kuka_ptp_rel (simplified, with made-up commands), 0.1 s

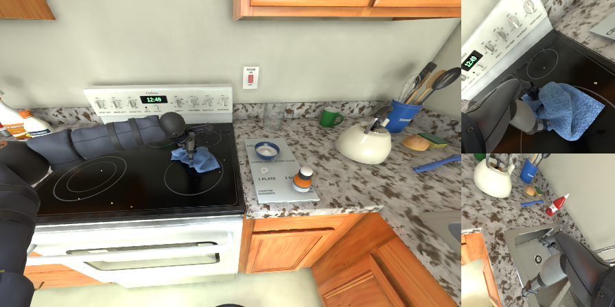R joints 99 121 -60 125 -99 98 -138, 253 -560 192, 0 0 -100, 71 -71 0, 96, tips 15 -12 123, 21 106 124, 4 106 125, -13 107 122, -28 104 102. L joints 95 44 -95 98 59 -72 69, 623 200 39, 0 0 -100, -99 -15 0, 49, tips 15 -15 125, 23 -79 125, 7 -80 125, -10 -40 61, -21 -40 55. Torso joints 646. Base. Head 4 39. Camera 136 6 448, 78 5 -63, 7 -100 0

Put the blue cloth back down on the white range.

L: PTP_REL {A1 0.72, A2 -0.02, A3 0.60, A4 -0.08, A5 0.84, A6 -0.83, A7 -0.62}
L: GRIP(46.7)
L: SET_index({index_x 0.0, index_y 1.3, index_z 0.1})
L: SET_ring({ring_x 0.0, ring_y -0.1, ring_z 1.0})
L: SET_little({little_x 0.2, little_y 1.3, little_z 0.9})
